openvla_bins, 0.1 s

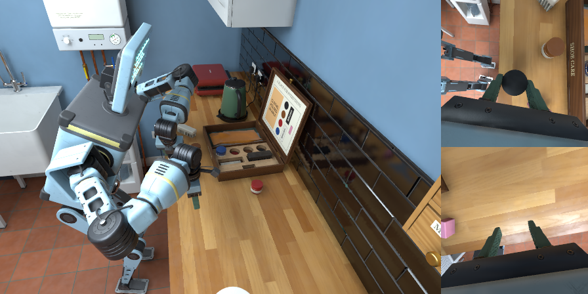R -91 189 998, 6 78 63, 20 61 -77, 57. L -216 28 1247, -2 48 88, 100 3 1, 49. Base. Camera 885, 3 -79 -62

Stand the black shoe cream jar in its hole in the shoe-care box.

128 128 128 128 128 128 131 145 121 130 127 140 137 90 128 128 128
